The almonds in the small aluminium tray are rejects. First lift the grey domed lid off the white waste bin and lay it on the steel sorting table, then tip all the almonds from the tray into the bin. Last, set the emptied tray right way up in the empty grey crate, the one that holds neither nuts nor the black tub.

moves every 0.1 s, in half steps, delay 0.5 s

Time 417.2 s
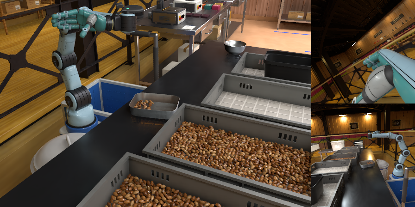C528 R417572537450516415417463542114t518487647i525624648m505625649r485625645l467623622e387594643

hold
R499504487502496501500t500503501i500496501m500496500r500496500l500497501
R497510469504488501500t500507501i500493501m500493500r500493500l500495503
R490532447512476501500t500510501i500491500m500490500r500490500l500493504
R480562433521466502500t500511500i500491500m500490500r500490500
R470598441530462506500t500510500i500490500m500489500r500490500l501494503
R464628464536466508500t500510500i500490500m500489500r500490500l500494502
R462644491539472507500t500510500i500489500m500489500r500489500l500493503
R460652512542478507500t500511500i500490500m500489500r500489500l500491502
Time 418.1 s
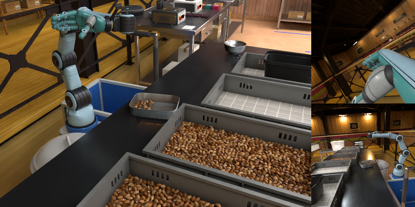C528 R417575532455519412415461535105t518495648i525616650m505618649r485618645l466618625e386594644

R461652525542484507500t500510500i500489500m500489500r500489500l500490501
R460652533540488508500t500509500i500496500m500495500r500495500l500490500
R462650537539490507500t500502500i500495500m500495500r500495500l500496500
R463648543539490507500t500502500l500496500
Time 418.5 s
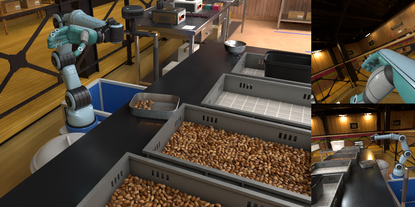C528 R412595524473534410412453509078t518507648i525603649m505603649r485604645l467609629e377595653

R465648544539492507500i500498500m500499500
R467648545539492507500t500508499i500496499m500498499
R468650543540492505500t500502500i500499500m500499500
R466648542538494504500m500500501
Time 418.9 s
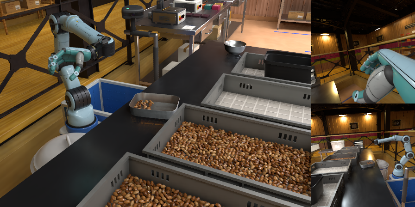C528 R405624529478554419414449489058t518518648i525594649m505594649r485595645l467597630e370598662

R470646537535494505500i500502500m500501500
R472648527531494504500
R477636516522496503500t500499500
R483620503515498503500
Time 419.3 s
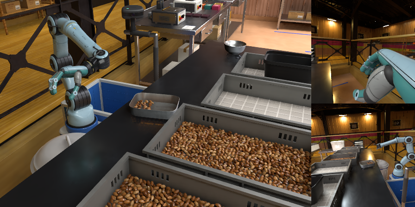C528 R400648536480568430417450475051t518522648i525590649m505591649r485592645l467595630e366601667

R491592496
R494568491
R497540493
R498518496
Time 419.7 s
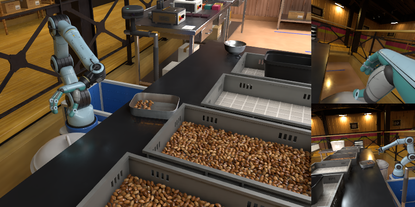C528 R394678543480581445420454461054t518520648i525592649m505592649r485592645l467595630e366603668

hold
R500500500
hold
Rt500501499
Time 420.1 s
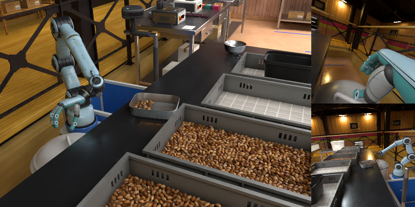C528 R393691543480583448420455460054t518520648i525592649m505592649r485592645l467595630e370604664

R504508501t500504499i500497500m500497500r500496500l500496500
R510522500500504500500t500505500i500496500m500496500r500495500l500495500
R512542496500506500500i500496500m500496500r500495500l500495500
R510558492500508500500t500503500i500496500m500496500r500495500l500495500
R505564489t500503500i500496500m500496500r500495500l500495500
R503562488500504500500t500503500i500496500m500496500r500495500l500495500
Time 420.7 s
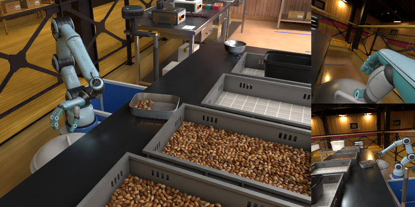C528 R393693542480583448420455460052t518521648i525591649m505591649r485591645l467594630e371604663

R504550491t500503500i500496500m500496500r500495500l500495500
R503536495501502498500t500504500i500496500m500496500r500495500l500495500
R506520499t500504500i500496500m500496500r500495500l500495500
R506510502t500504500i500496500m500496500r500495500l500495500
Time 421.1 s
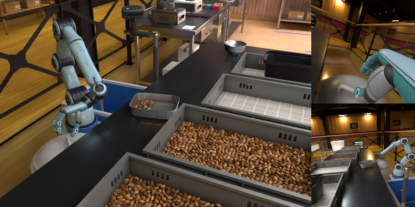C528 R394702541478583448419455463042t518526648i525586649m505586649r485584645l467587630e377605655

R506504502500500500500t500504500i500496500m500496500r500495500l500495500
R502504501t500504500i500496500m500496500r500495500l501495500
Rt500504500i500496500m500496500r500495500l501495500
R500504500t499504500i500496500m500496500r500495500l500495500
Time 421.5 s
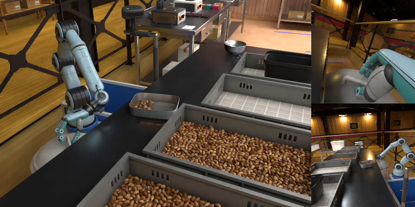C528 R395709540477583449418455464033t518530648i525581649m505581649r485578645l467580630e381607650

Rt499504500i500496500m500496500r500495500l500495500
R500502500t499504500i500496500m500496500r500495500l500495500
Rt500504500i500496500m500496500r500495500l500495500
Rt500504500i500496500m500496500r500495500l500495500
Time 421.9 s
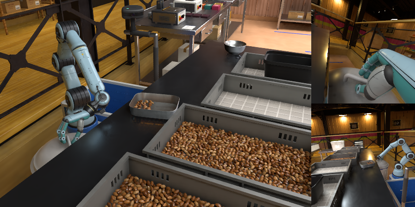C528 R396710540477583449418455464023t519535648i525576649m505576649r485572645l467574630e381607649

Rt500504500i500495500m500496500r500496500l500496500
Rt500499500i501500500m500496500l500499500
Ri500501500m500496501
R500502500m500496501
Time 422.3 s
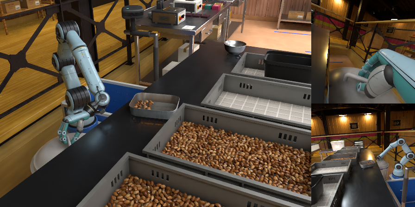C528 R396710540477583449418455464013t518540648i525571649m505571649r485565645l467568630e381607649

Rm500495500
Rt501508498i500495498m500499498l501499500
R500494500t502518495i500490497m500497497l501498499
R500484500t503527490i499486495m500494496
R492474504t502524491m500494497l500498499
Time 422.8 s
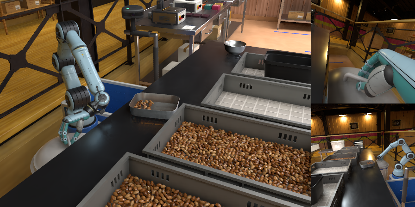C528 R396710540477583449418455464010t518540648i525570649m505565650r485562645l467566630e381607649

R480468508500502500500t502526490i499486495
R459466518500506500500i499485494
R436464526500508500500
R414458538499512502500
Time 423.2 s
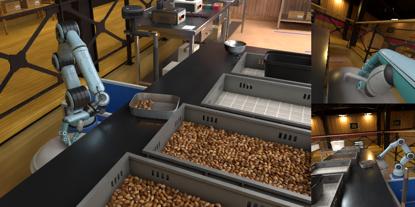C528 R395711540477583449418455464005t518543648i525568649m505564649r485562645l467565630e381607649

R399446542499516502500
R395428544500520500500
R397406544500522500500
R418382536500524500500
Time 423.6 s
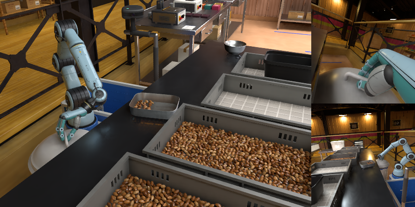C528 R389705543476583450417456466004t518544647i524569649m504563648r485562645l467564629e377606656

R443366524499524502500
R469366513501522503500
R487378505501518503500
R496404502502514501500
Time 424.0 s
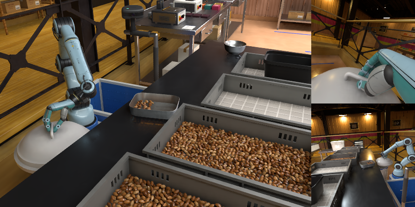C528 R371693550471583452414456475004t518544647i524568649m504563648r485562645l467564630e370606673

R500430500
R500458500500506500500
R500478500
hold
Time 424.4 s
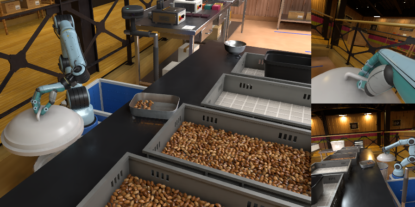C528 R363671554465583456412455486004t518544647i524568649m504563648r485562645l467564630e368605682

hold
R503496502499498502500
R520490506499492502500
R541480514500484500500
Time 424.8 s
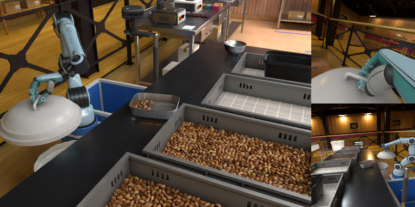C528 R362662554464583458411456490004t518544647i524568649m504563648r485562645l467564629e368603682

R574466526500472500500
R603454537500460500500
R622448545501452498500m501496498l499499500
R630444550501448498500
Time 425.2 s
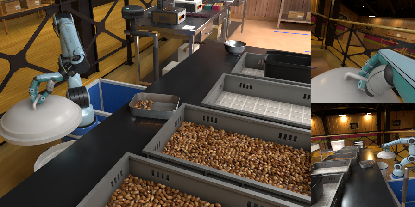C528 R363662554463583457411455489004t518544647i524568649m504563648r485562645l467564630e367604683

R631444553501448498500
R631444556501446498500
R632444559501446498500
R633444564502446497500
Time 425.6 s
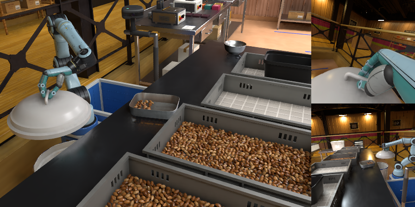C528 R380655559472582450416454471004t518544647i524568649m505563648r485562645l466564630e353606685

R634442567502446497500
R632440569503444499500
R630442572503444499500
R631440575501444498500l502499500
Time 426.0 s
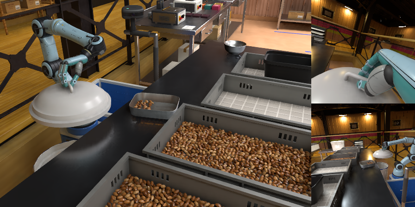C528 R404645569489582444430454446004t518544647i524568649m505563648r485562645l466564630e335608675

R628444578501444498500
R629450581501442498500
R627458584501442498500
R628466585501442498500i500484494m500497499
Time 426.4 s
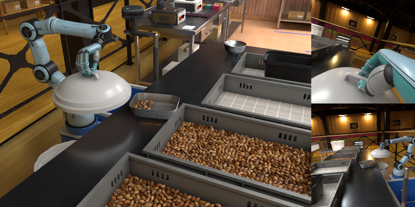C528 R425636579505583444448454428004t518544647i524568649m505563649r485561645l466564630e329607662

R629478588501442498500
R628488590501442498500
R627502591501442498500
R628512592502442497500
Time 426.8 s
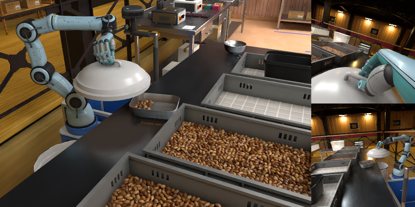C528 R449627593523583449475454415004t518544647i524568649m505563649r485562645l467564630e331605647

R627524594502444497500
R623532596502446497500
R619536598501446498500
R618538600501446498500
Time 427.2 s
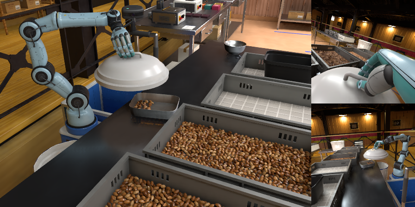C528 R475624611540583461509454411004t518544647i525568649m505563649r485562645l467564630e339601639

R616538603501448498500
R614540607501450498500
R611538607502452497500
R610540609504452498500
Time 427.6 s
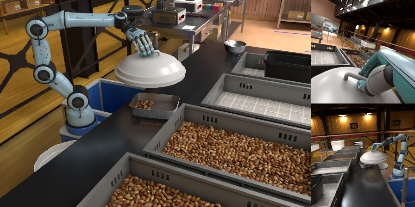C528 R495629626550583475533455417004t518544647i525568649m505563649r485562645l467564630e346599639

R609540610503454499500
R608540612501456498500
R606540614501458498500
R605540615502458497500
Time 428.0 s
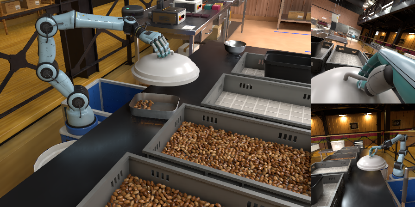C528 R519637647555583493559455433004t518544647i525568649m505563649r485562645l467564630e362596642

R601540618502458497500
R600542616504458498500
R593548590503466499500
R585554556501476498500
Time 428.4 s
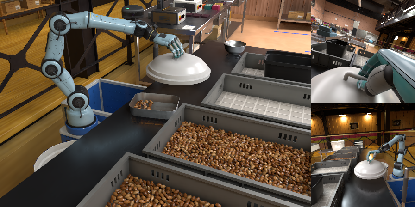C528 R538645667554584507575456451004t518544647i525568649m505563649r485562645l467564630e379595646

R566556521501486498500
R543550500
R523538494
R510528492e512522501
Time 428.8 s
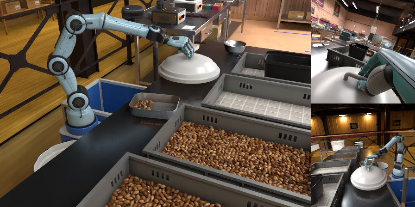C528 R556653688551584521585456470004t518544647i525568649m505563649r485562645l467564630e398596652

R503516495e504512501
R501506498501500498500e500506500
hold
R500500500
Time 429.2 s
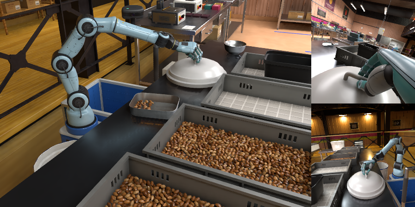C528 R565663690549584524586456476004t518544647i525568649m505563649r485561645l467564630e408601654

hold
R500502500t501521492i499486495m500498499
Rt500509497i500494498m500499500l500499500
Rt500499500i500501500m500501500l500501500
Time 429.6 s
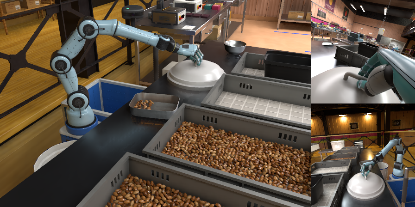C528 R566665690550583525586455475003t518545647i525569649m505563649r485562645l467564630e409603654

Rr500501500
Rm500501500r500502500l500501500
Rt500499500i500501500m500501500l500501500
R502500501t500497500i500502500m500503500r500503500l500503500
Rt500493500i500506500m500507500r500507500l500507500
Rt500488501i500508500m500512500r500508499l500508500
Rt500483501i500510500m500512500r500512499l500511500
R500502500t499479501i500510500m500513500r500516500l499515500
Rt499475500i500511500m500512500r500511501l499515500
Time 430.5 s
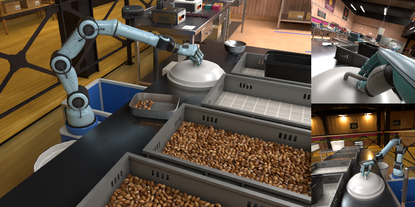C528 R566665690550583525586455475008t518543647i525571649m505566649r485564645l467567630e409603654

Rt498472500i500511500m500512500r500512501l501513500
Rt497472499m500509500r500511500l501510499
Rt496473500i500503500m500505500
Rt496475500
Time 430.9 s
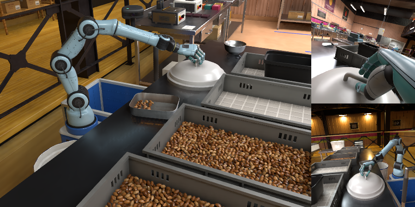C528 R566664690550583525586455475030t519534647i525583649m505580649r485578644l466580630e409603654

Rt497478501l500501500
Rt495479501
Rt494480501
Rt493481500
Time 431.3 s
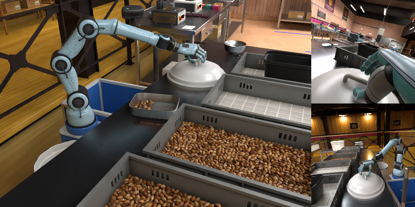C528 R566663690550583525586455475055t521520645i525593649m505593649r485592645l467595630e409602654

hold
Rt493481500
R500520500t492482500
Rt492483499
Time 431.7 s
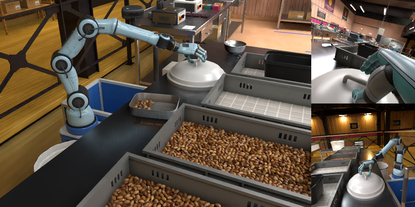C528 R566662690550583525586455475057t521518647i525593649m505593649r485593645l467596630e409602654

Rt492484499
Rt492485499
Rt491486499
Rt491487499
Rt491488500
Rt491489500
Rt491490500
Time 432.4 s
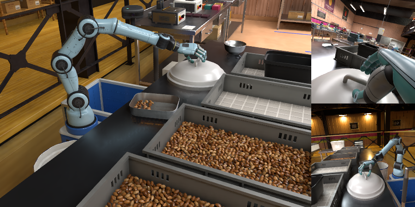C528 R566663690550583525586456475056t520519646i525593649m505593649r485593645l467596630e409601654

Rt491491500
Rt490491500
Rt490492500
Rt490492500
Rt490493500
hold
Rt490494501
hold
Rt490493501
R504514498t489492501
hold
R505514496
Rt490491501
R503514495
R499502494
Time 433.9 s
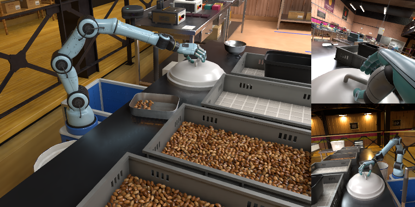C528 R565663690550583525586456475054t519521646i525593649m505593649r485593645l467596630e409601654

R491484492t490490500
R488450489
R486416485498502499500t496492500
R479410457494518498500t505502501
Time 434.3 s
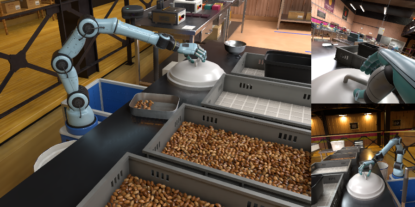C528 R566662690550583525586456475054t518521647i525593649m505593649r485593645l467596630e409601654

R469436421490536500500t508506501
R460470393486550503500t508506501e456490490
R456492380485556504500t504504500
R452504378485558504500
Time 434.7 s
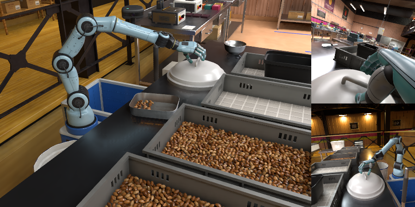C528 R564655688550583525586455475063t508512647i525593649m505593649r485593645l467596630e406596653

R449508380485558504500
R445510385487558505500
R442512390486558507500
R437512397486560507500
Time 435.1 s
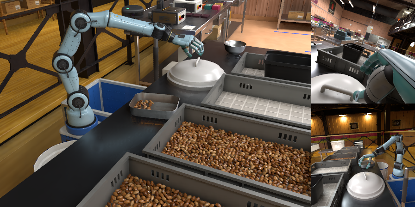C528 R559647674553584509579454459058t517517648i525593649m505593649r485593645l467596630e400594652

R433512403486560510500
R428512410487560508500
R424512417489560509500
R416512424489560509500
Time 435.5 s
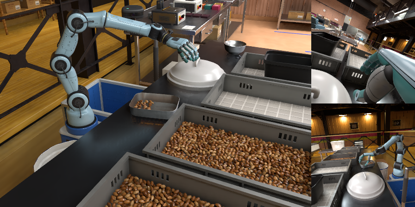C528 R548649649549585482560452436056t517519648i525593649m505593649r485593645l467596630e395594650

R413512429490560510500
R407512434490560510500
R406514439490560510500
R404516442492560512500
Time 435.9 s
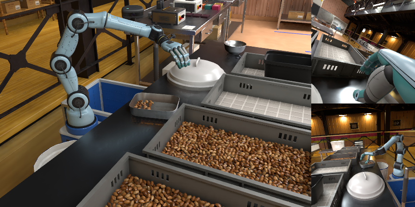C528 R534651632535585461536449422056t517519648i525593649m505593649r485593645l467596630e397594651

R406524443492558512500
R420542450493550510500
R441562459494538508500
R465566474497522508500
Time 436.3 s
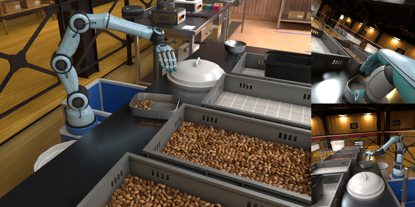C528 R517653619514584448509446416056t517519648i525593649m505593649r485593645l467596630e399594651

R482556483
R493536493
R499516497500502500500
R500504500
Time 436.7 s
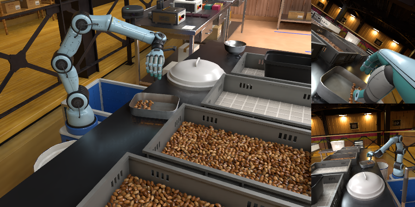C528 R503658611495583444488444418056t517519648i525593649m505593649r485593645l467596630e402595651

hold
hold
R503510502t501503500i500497500m500497500r500497500l500496500
R508522503500502500500t501505500i500494500m500495500r500495500l500494500
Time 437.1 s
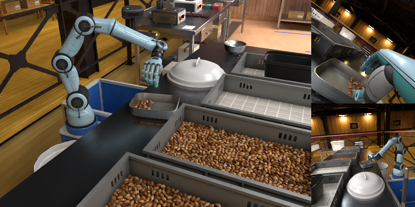C528 R499667608489582444484443420056t517519648i525593649m505593649r485593645l467596630e406597651

R511538502m500495500r500495500l500494500
R510548500t500505500i500494500m500495500r500495500l500494500
R507554497500502500500t500504500i500494500m500495500r500495500l500494500
R504554498t500504500i500494500m500495500r500495500l500494500
R501550498t500504500i500494500m500495500r500495500l500495500
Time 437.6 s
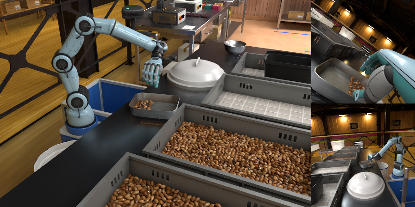C528 R499668608489582444484443420053t518520648i525591650m505591649r485592645l467594630e407598651

R500542500t500505500i500494500m500495500r500495500l500495500
R501530503t500505500i500494500m500495500r500495500l500495500
R502520504t500505500i500494500m500495500r500495500l500495500
R501512506t500505500i500494500m500495500r500495500l500495500
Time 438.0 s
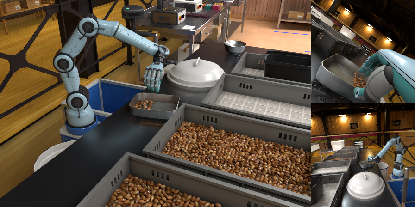C528 R501675608488582444483443420042t518525648i525584650m505585649r485586645l467587630e411599651

R501508506t500505500i500494500m500495500r500495500l500495500
R501506506t499505500i500493500m500495500r500495500l500495500
Rt499506500i500493500m500495500r500495500l500495500
R500504500t500506500i500493500m500495500r500495500l500495500
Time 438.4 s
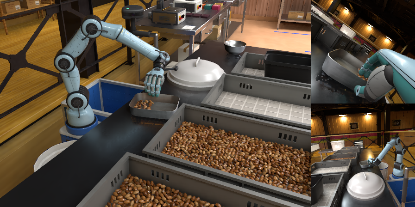C528 R501683608488582444483443420028t518531648i525576650m505578649r485579645l467579630e415601652

R498504499t500506500i500494500m500495500r500495500l501500500
R498506496t500506500i500498499m500495500r500495500l501501500
R498508496t500501500i499498499m500494500r500495500
R498508496i499497498m500494500r500495500
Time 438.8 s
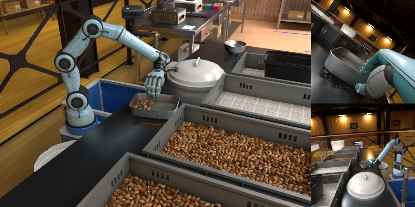C528 R501685609488582444483443420015t518537648i525568650m505572649r485573645l467573630e416602652

R498508496t501513496i499487496m500498499r500493500
Rt503525491i499483494m500498497r500493500l500499500
Rt504534486i498480492m500497496r501496498
Rt504534486i498484494r501494497
